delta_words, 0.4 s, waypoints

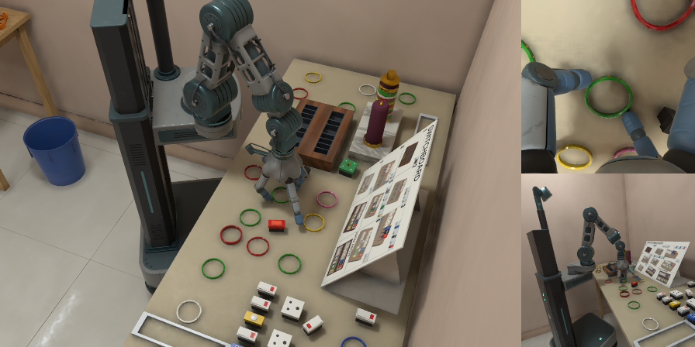R 57 1117 946, 0 100 0, 93 0 36, 60, tips 0 -39 157, 124 0 138, 0 40 157, -124 0 138. Base. Camera 1134, 0 74 67, 100 0 0

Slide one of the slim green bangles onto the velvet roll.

R down 6 tipaway 0 close 18t500503499i496500504m500495499r504500504 B500500500
